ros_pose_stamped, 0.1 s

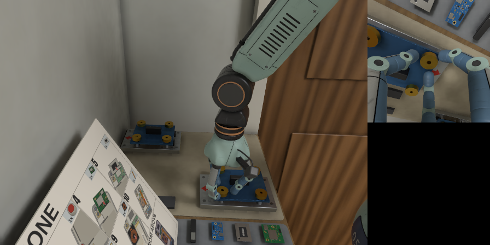R 376 -84 58, 0 0 -100, 100 -8 0, 34, tips 0 -25 147, 21 13 147, -22 13 146. Base. Camera 448 419 519, 4 -86 -50, -100 -5 2
pose: {position: {x: 0.3761, y: -0.0837, z: 0.0580}, orientation: {x: -0.733, y: -0.680, z: 0.003, w: 0.001}}
gripper: {position: 0.0344}
thumb: {thumb_x: 0.0000, thumb_y: -0.0252, thumb_z: 0.1470}
index: {index_x: 0.0213, index_y: 0.0126, index_z: 0.1469}
middle: {middle_x: -0.0221, middle_y: 0.0130, middle_z: 0.1464}
base: {forward: 0.0000, left: 0.0000, turn_left: 0.000}

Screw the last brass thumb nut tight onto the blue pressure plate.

pose: {position: {x: 0.3763, y: -0.0837, z: 0.0579}, orientation: {x: -0.544, y: -0.839, z: 0.004, w: 0.002}}
gripper: {position: 0.0348}
index: {index_x: 0.0214, index_y: 0.0127, index_z: 0.1471}
middle: {middle_x: -0.0214, middle_y: 0.0126, middle_z: 0.1468}
